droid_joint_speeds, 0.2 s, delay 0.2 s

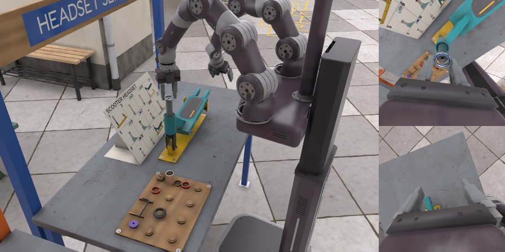R joints 10 35 44 78 -66 35 -41, 451 -376 211, 2 -54 -84, -100 -2 0, 94. L joints -12 32 15 95 0 39 150, 473 99 314, 0 0 -100, -68 -74 0, 40. Torso joints 832. Base. Camera -263 1145 1008, 43 -71 -55, -86 -51 -1

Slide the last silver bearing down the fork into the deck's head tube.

[0.00, 0.00, 0.00, 0.00, 0.00, 0.00, 0.00, 0.00, 0.00, 0.05, 0.03, -0.01, 0.00, -0.07, 0.00, 0.69, 0.000, 0.000, 0.000, 0.00]
